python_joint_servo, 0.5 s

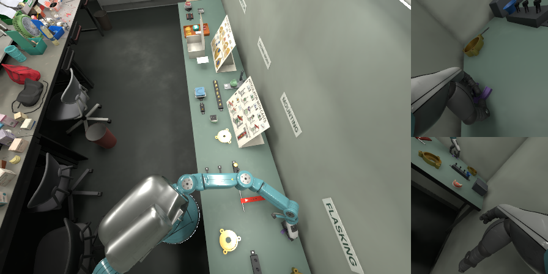R joints 18 77 22 123 96 -84 -2, 417 -362 169, 0 0 -100, 82 57 0, 96, tips 15 -12 123, 21 106 124, 4 106 125. L joints 87 51 -79 47 108 -54 -42, 659 442 -1, 0 0 -100, -88 47 -1, 7, tips 17 -30 107, 18 -61 108, 6 -43 74. Torso joints 225. Base. Camera 300 193 1168, -31 31 -90, 75 66 -3
right.servo_j([0.316, 1.337, 0.387, 2.147, 1.669, -1.472, -0.030])
right.gripper.move(0.096)
right.move_thumb(0.015, -0.012, 0.123)
right.move_index(0.021, 0.106, 0.124)
right.move_middle(0.004, 0.106, 0.125)
left.servo_j([1.527, 0.882, -1.379, 0.812, 1.877, -0.940, -0.731])
left.gripper.move(0.007)
left.move_thumb(0.017, -0.030, 0.107)
left.move_index(0.018, -0.061, 0.108)
left.move_middle(0.006, -0.043, 0.074)
torso.move(0.225)
base.move(0.000, 0.000, 0.000)

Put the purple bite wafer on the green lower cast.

left.servo_j([1.524, 0.881, -1.378, 0.810, 1.877, -0.940, -0.733])
left.gripper.move(0.006)
left.move_thumb(0.017, -0.027, 0.107)
left.move_index(0.019, -0.052, 0.108)
left.move_middle(0.006, -0.044, 0.074)
